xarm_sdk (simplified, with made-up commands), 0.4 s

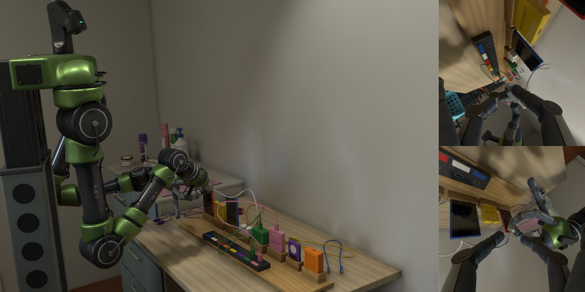R 426 52 214, 15 76 -63, -89 38 25, 66, tips 0 -21 146, 12 104 128, -12 21 147. L 432 107 176, 66 -62 -44, 71 30 64, 47, tips 0 8 145, 12 -103 128, -12 -8 145. Base. Camera 161 -1550 748, 21 95 -23, 97 -23 -5
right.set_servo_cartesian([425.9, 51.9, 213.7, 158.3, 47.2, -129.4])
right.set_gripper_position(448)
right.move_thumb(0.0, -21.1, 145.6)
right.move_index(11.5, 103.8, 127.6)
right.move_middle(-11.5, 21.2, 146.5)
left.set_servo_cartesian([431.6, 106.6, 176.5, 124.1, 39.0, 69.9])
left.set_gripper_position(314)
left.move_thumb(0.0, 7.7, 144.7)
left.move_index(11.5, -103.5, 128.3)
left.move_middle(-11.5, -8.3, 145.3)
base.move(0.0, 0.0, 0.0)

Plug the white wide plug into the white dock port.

right.set_servo_cartesian([425.9, 52.0, 213.7, 158.3, 47.3, -129.4])
right.move_thumb(0.0, -21.3, 145.1)
right.move_index(11.5, 103.6, 127.8)
right.move_middle(-11.5, 21.1, 146.0)
left.set_servo_cartesian([431.4, 106.6, 176.5, 124.1, 39.0, 69.9])
left.set_gripper_position(215)
left.move_thumb(0.0, -8.8, 135.8)
left.move_index(11.5, -104.0, 128.5)
left.move_middle(-11.5, 13.5, 133.6)
base.move(-0.1, 0.0, 0.0)
